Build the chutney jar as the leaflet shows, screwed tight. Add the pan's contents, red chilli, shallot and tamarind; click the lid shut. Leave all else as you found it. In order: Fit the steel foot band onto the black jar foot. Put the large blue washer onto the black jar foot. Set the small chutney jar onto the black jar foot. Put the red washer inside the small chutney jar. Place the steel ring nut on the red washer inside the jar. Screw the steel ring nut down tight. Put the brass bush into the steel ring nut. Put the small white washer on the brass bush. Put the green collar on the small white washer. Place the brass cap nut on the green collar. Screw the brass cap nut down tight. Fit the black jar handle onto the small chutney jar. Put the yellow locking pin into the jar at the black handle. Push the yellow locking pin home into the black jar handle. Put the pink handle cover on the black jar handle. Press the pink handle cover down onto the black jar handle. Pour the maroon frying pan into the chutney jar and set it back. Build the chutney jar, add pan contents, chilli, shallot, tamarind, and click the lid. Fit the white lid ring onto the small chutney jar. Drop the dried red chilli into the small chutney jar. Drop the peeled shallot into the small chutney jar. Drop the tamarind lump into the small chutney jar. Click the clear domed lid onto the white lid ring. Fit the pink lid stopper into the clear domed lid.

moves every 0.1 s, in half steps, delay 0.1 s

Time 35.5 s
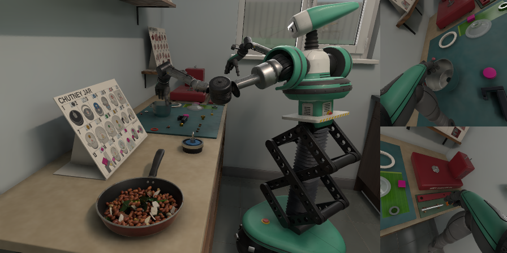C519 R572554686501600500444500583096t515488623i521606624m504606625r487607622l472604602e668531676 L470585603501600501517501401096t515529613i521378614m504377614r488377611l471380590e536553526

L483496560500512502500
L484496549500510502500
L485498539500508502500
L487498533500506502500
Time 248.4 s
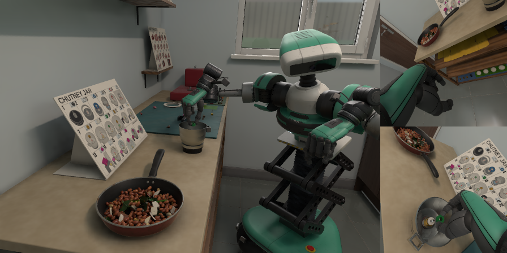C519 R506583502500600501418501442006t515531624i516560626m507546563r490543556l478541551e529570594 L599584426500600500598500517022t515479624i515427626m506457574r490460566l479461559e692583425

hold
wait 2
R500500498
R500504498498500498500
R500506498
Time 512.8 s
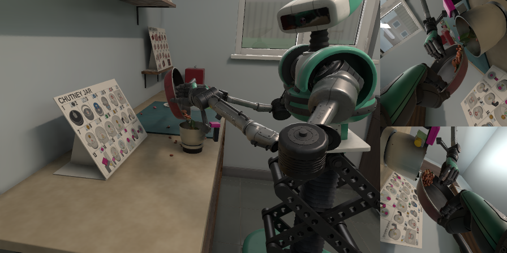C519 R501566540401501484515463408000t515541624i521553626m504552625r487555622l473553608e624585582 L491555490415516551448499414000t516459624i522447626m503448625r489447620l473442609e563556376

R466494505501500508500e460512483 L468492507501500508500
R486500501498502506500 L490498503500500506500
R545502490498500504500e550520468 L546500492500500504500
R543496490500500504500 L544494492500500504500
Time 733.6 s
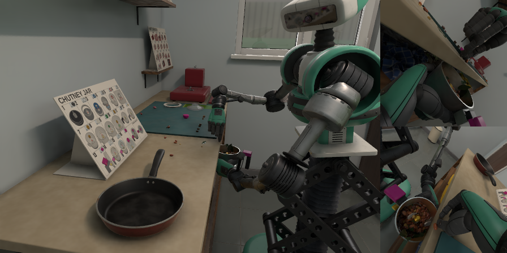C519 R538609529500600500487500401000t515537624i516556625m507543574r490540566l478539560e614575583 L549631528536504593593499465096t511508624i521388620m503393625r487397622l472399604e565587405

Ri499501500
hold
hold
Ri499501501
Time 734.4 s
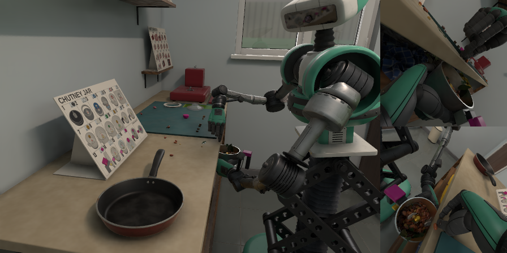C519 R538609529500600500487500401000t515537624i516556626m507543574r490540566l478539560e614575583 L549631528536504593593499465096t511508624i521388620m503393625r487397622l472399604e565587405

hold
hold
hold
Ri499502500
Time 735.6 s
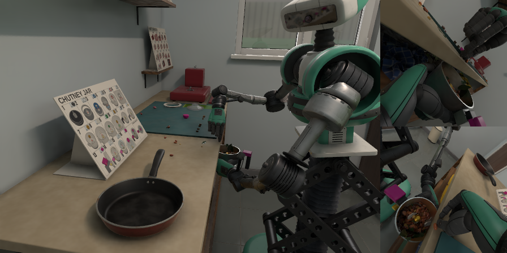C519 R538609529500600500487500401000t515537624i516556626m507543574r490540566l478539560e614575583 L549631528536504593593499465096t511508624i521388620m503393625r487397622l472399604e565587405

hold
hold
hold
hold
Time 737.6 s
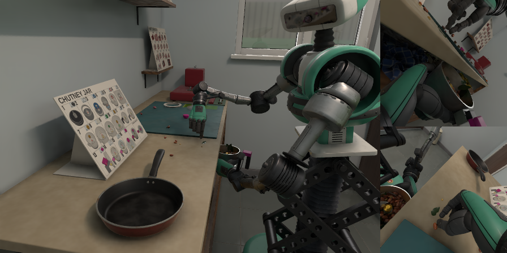C519 R514606528501600500491500400000t515538624i516556625m507543574r490540566l478539560e592575575 L549631528535504593593498465096t511508624i521388620m503393625r487397622l472399604e565587405

R397498490500494502500
R399498490
R407500492500496504500
R433506493
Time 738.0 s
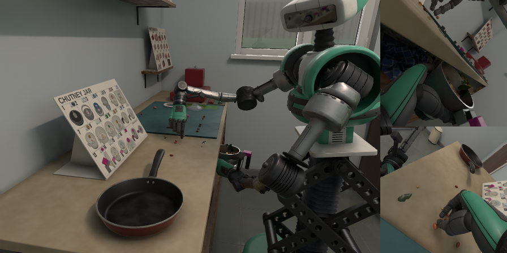C519 R493606525502600500495500400000t515538624i516556625m507543574r490540566l478539560e573568563 L549632528535504593594498465096t511508624i521388620m503393625r487397622l472399604e565587405

R459512495
R482516499
R494516500
R500510500
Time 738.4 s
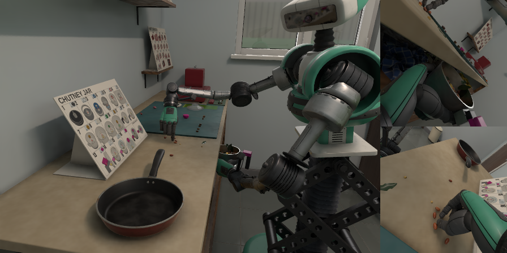C519 R485609525501600500497500400000t515538624i516556625m507543574r490540566l478539560e564562556 L549631528536504593593499465096t511508624i521388620m503393625r487397622l472399604e565587405

hold
hold
hold
hold
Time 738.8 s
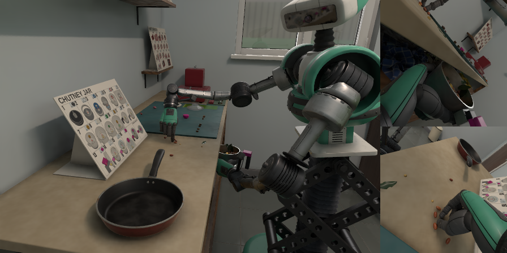C519 R485610524500600500496500400000t515538624i516556625m507543574r490540566l478539560e564562556 L549631528536504593593499465096t511508624i521388620m503393625r487397622l472399604e565587405

hold
hold
hold
hold
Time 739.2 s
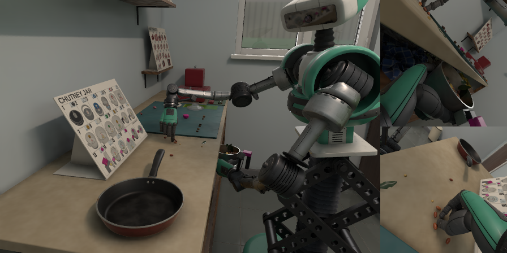C519 R485610524500600500496500400000t515538624i516556625m507543574r490540566l478539560e564562556 L549631528536504593593499465096t511508624i521388620m503393625r487397622l472399604e565587405

hold
Ri500500501
hold
hold
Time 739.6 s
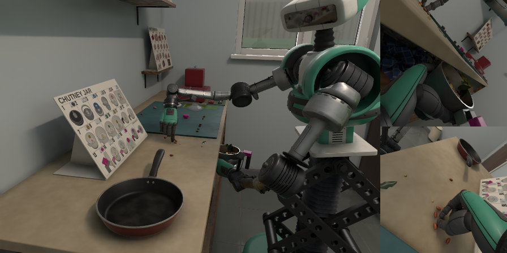C519 R485610525500600500496500400000t515538624i516555626m507543574r490540566l478539560e564562556 L549631528536504593593499465096t511508624i521388620m503393625r487397622l472399604e565587405

hold
Ri500501500
hold
hold
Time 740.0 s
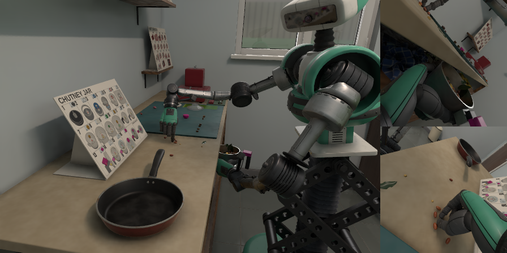C519 R485610525500600500496500400000t515538624i516555626m507543574r490540566l478539560e564562556 L549631528536504593593499465096t511508624i521388620m503393625r487397622l472399604e565587405

hold
hold
hold
Ri500501500
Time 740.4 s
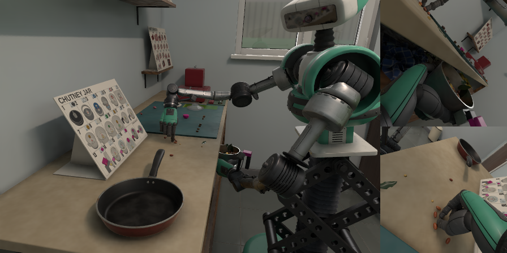C519 R485610525500600500496500400000t515538624i516555626m507543574r490540566l478539560e564562556 L549631528536504593593499465096t511508624i521388620m503393625r487397622l472399604e565587405

hold
hold
hold
Ri499501500
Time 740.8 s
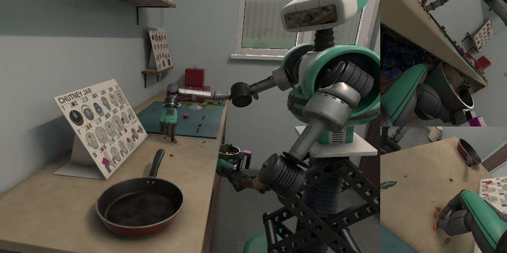C519 R485610525500600500496500400000t515538624i516556626m507543574r490540566l478539560e564562556 L549631528536504593593499465096t511508624i521388620m503393625r487397622l472399604e565587405

hold
hold
hold
hold
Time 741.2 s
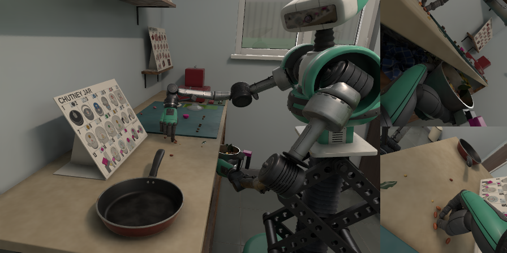C519 R485610525500600500496500400000t515538624i516556625m507543574r490540566l478539560e564562556 L549631528536504593593499465096t511508624i521388620m503393625r487397622l472399604e565587405

hold
hold
hold
hold
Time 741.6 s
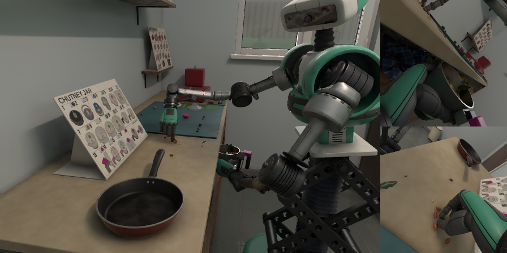C519 R485610525500600500496500400000t515538624i516556625m507543574r490540566l478539560e564562556 L549631528536504593593499465096t511508624i521388620m503393625r487397622l472399604e565587405

hold
hold
hold
Ri500501500
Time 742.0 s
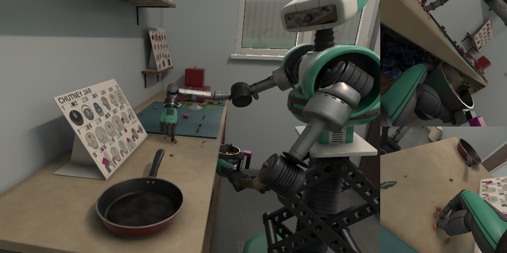C519 R485610525500600500496500400000t515538624i516556625m507543574r490540566l478539560e564562556 L549631528536504593593499465096t511508624i521388620m503393625r487397622l472399604e565587405

hold
hold
hold
Ri499501501
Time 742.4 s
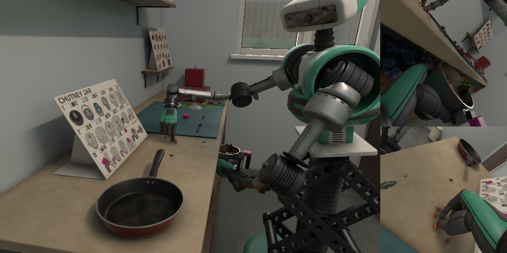C519 R485610525500600500496500400000t515538624i516556625m507543574r490540566l478539560e564562556 L549631528536504593593499465096t511508624i521388620m503393625r487397622l472399604e565587405

hold
hold
hold
hold
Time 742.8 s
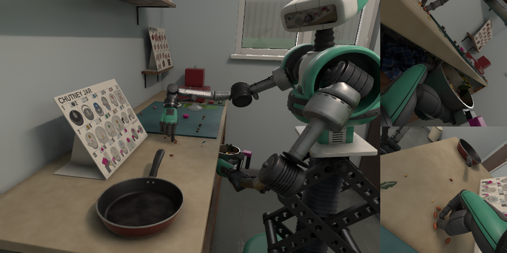C519 R485610525500600500496500400000t515538624i516556626m507543574r490540566l478539560e564562556 L549631528536504593593499465096t511508624i521388620m503393625r487397622l472399604e565587405

hold
hold
hold
hold
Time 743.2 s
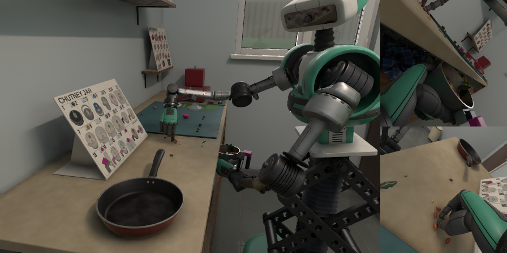C519 R485610525500600500496500400000t515538624i516556626m507543574r490540566l478539560e564562556 L549631528536504593593499465096t511508624i521388620m503393625r487397622l472399604e565587405

hold
R510500497500502500500 L500498494
R522500496500506500500i500502500 L497496488
R534500495500508500500 L497496482
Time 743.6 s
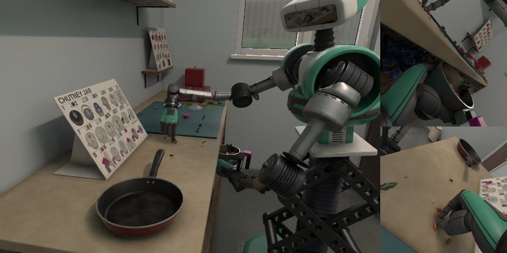C519 R486610524500600500495500400000t515538624i516556626m507543574r490540566l478539560e565563556 L549632527535504593593498465096t511508624i521388620m503393625r487397622l472399604e565587405

R542500495500508500500i500501499 L498496480
R546500494 L498498478
R546500494 L496496478
R544500496 L497496482
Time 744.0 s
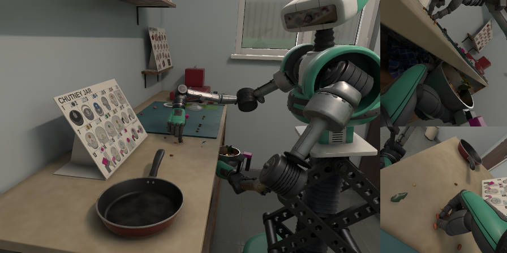C519 R494610523500600500491500400000t515538624i516557625m507543574r490540566l478539560e573570562 L548632523535505593594499465096t511508624i521388620m503393625r487397622l472399604e565586402

R542500497i500499500 L499498486
R544500496500498498500
R544500496i500499501
R544500498500498498500 L500496500
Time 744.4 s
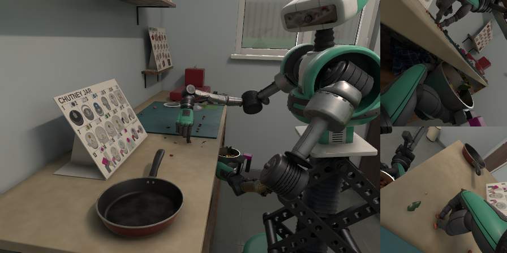C519 R503609523500600500491500400000t515538624i516556625m507543574r490540566l478539560e580574566 L548632521535504593594499465096t511508624i521388620m503393625r487397622l472399604e564585400

R544500496
R544500496500498500500
R544500496500498500500
R544502496
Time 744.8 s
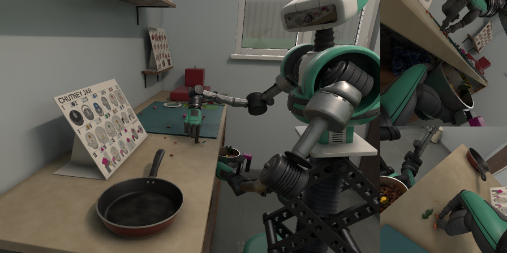C519 R512609522499600500493500400000t515538624i516555626m507543574r490540566l478539560e587576570 L548631521536504593593499464096t511508624i521388620m503393625r487397622l472399604e564585400

R544502496500498498500
R544502498
R544500498i500501500
R544500496
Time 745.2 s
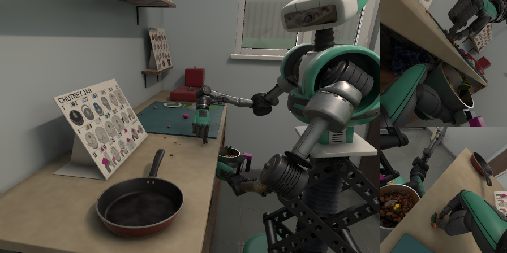C519 R522609522500600500493500400000t515538624i516555626m507543574r490540566l478539560e595578574 L548631521536504593593499465096t511508624i521388620m503393625r487397622l472399604e564585400

R544502496
R544500496
R544500496
R540502499i500501500
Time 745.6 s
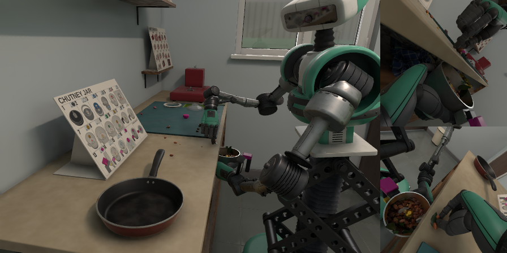C519 R531609521500600500493500400000t515538624i516556626m507543574r490540566l478539560e602578577 L548631521536504593593499464096t511508624i521388620m503393625r487397622l472399604e564585400

R538502499
R530500498
R522500498
R512500499
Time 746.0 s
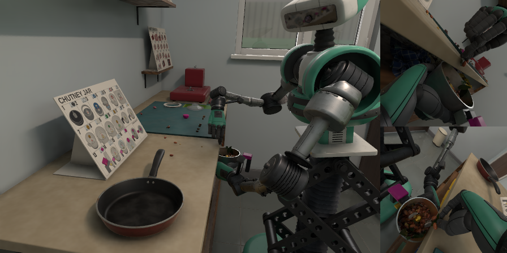C519 R538609521500600500493500400000t515538624i516556625m507543574r490540566l478539560e609578580 L548631521536504593593499465096t511508624i521388620m503393625r487397622l472399604e564585400

hold
hold
hold
hold
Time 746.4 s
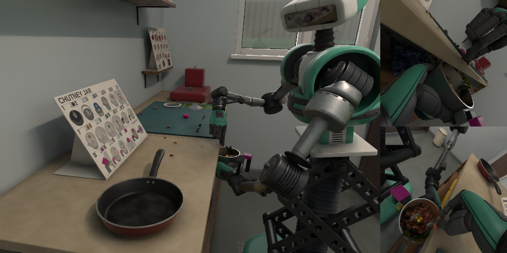C519 R539609521500600500493500400000t515538624i516556625m507543574r490540566l478539560e610578581 L548631521536504593593499465096t511508624i521388620m503393625r487397622l472399604e564585400

hold
hold
hold
hold
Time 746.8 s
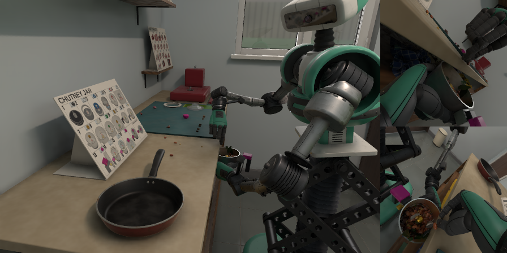C519 R539609521500600500493500400000t515538624i516556625m507543574r490540566l478539560e610578580 L548631521536504593593499465096t511508624i521388620m503393625r487397622l472399604e564585400

hold
hold
hold
hold
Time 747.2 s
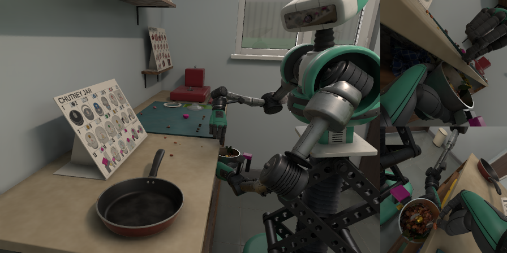C519 R539609521500600500493500400000t515538624i516556625m507543574r490540566l478539560e610578580 L548631521536504593593499465096t511508624i521388620m503393625r487397622l472399604e564585400

hold
hold
hold
hold
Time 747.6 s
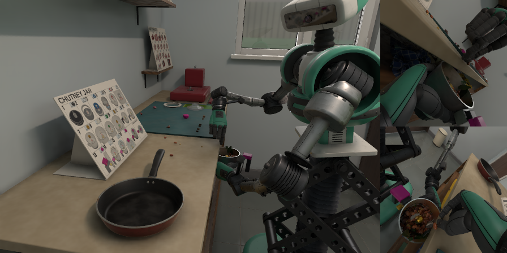C519 R539609521500600500493500400000t515538624i516556625m507543574r490540566l478539560e610578580 L548631521536504593593499465096t511508624i521388620m503393625r487397622l472399604e564585400

hold
hold
hold
hold
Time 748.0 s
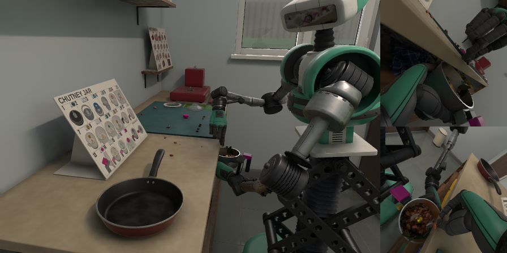C519 R539609521500600500493500400000t515538624i516556625m507543574r490540566l478539560e610578580 L548631521536504593593499465096t511508624i521388620m503393625r487397622l472399604e564585400

hold
hold
hold
hold
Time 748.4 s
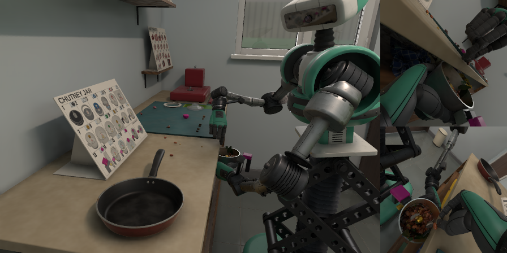C519 R539609521500600500493500400000t515538624i516556625m507543574r490540566l478539560e610578580 L548631521536504593593499465096t511508624i521388620m503393625r487397622l472399604e564585400

hold
hold
hold
hold
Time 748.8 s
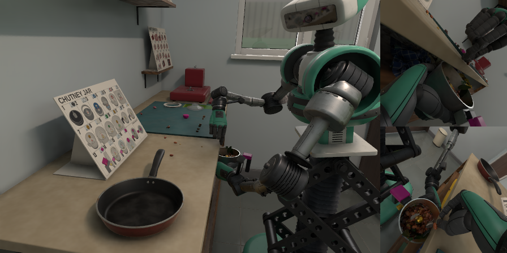C519 R539609521500600500493500400000t515538624i516556625m507543574r490540566l478539560e610578580 L548631521536504593593499465096t511508624i521388620m503393625r487397622l472399604e564585400

hold
hold
hold
hold
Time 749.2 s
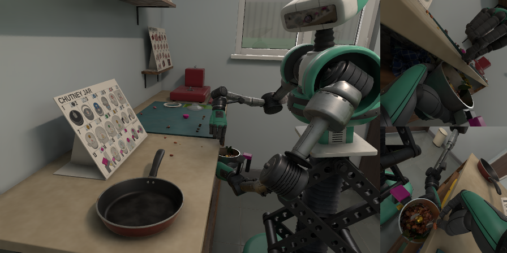C519 R539609521500600500493500400000t515538624i516556625m507543574r490540566l478539560e610578580 L548631521536504593593499465096t511508624i521388620m503393625r487397622l472399604e564585400

hold
hold
hold
hold
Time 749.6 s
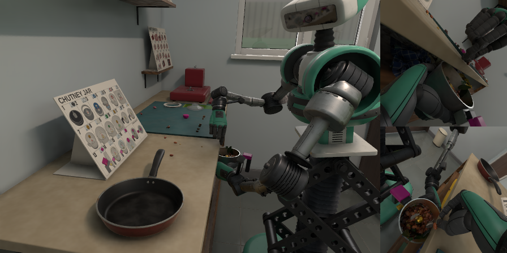C519 R539609521500600500493500400000t515538624i516556625m507543574r490540566l478539560e610578580 L548631521536504593593499465096t511508624i521388620m503393625r487397622l472399604e564585400

hold
hold
hold
hold
